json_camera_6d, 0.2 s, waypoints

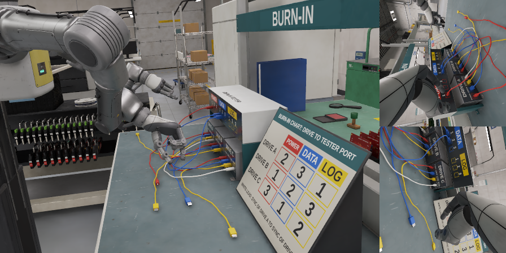R -42 96 1008, 37 90 -24, 84 -21 50, 15, tips 15 28 134, 17 72 136, 7 47 80, -11 44 71. L -80 -140 1561, 79 46 40, -38 -14 92, 15, tips 15 -29 135, 16 -73 136, 7 -47 80, -11 -44 71. Base. Camera 523, -7 -96 -28
{"right": {"position": [-0.042, 0.096, 1.008], "rotation": [-0.399, 0.390, 0.830, 0.839, -0.211, 0.502], "gripper": 0.015, "thumb": [0.015, 0.028, 0.134], "index": [0.017, 0.072, 0.136], "middle": [0.007, 0.047, 0.080], "ring": [-0.011, 0.044, 0.071]}, "left": {"position": [-0.080, -0.140, 1.561], "rotation": [-0.479, 0.876, -0.062, -0.377, -0.141, 0.915], "gripper": 0.015, "thumb": [0.015, -0.029, 0.135], "index": [0.016, -0.073, 0.136], "middle": [0.007, -0.047, 0.080], "ring": [-0.011, -0.044, 0.071]}, "base": [0.000, 0.000, 0.000]}

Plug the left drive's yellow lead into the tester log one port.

{"right": {"position": [-0.081, 0.134, 1.011], "rotation": [-0.288, 0.378, 0.880, 0.909, -0.181, 0.376], "gripper": 0.015, "thumb": [0.016, 0.029, 0.134], "index": [0.016, 0.072, 0.136], "middle": [0.007, 0.047, 0.080], "ring": [-0.011, 0.044, 0.071]}, "left": {"position": [-0.104, -0.140, 1.587], "rotation": [-0.479, 0.861, -0.172, -0.514, -0.116, 0.850], "gripper": 0.015, "thumb": [0.015, -0.029, 0.135], "index": [0.016, -0.073, 0.136], "middle": [0.007, -0.047, 0.080], "ring": [-0.011, -0.044, 0.070]}, "base": [0.000, 0.000, 0.000]}
